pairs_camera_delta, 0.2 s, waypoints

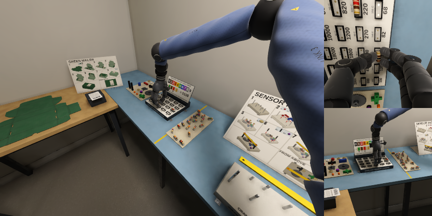R -21 -38 809, -7 82 57, -77 32 -55, 4, tips 0 -12 176, 15 13 177, -15 15 177. Camera 541, 0 -78 -62

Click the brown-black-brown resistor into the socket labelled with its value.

position x=-1 y=+3 z=+6 rotation rx=-1.8 ry=-0.2 rz=+2.3 grip=-4 thumb thumb_x=+0 thumb_y=+22 thumb_z=-11 index index_x=+0 index_y=-17 index_z=-8 middle middle_x=+0 middle_y=-15 middle_z=-7
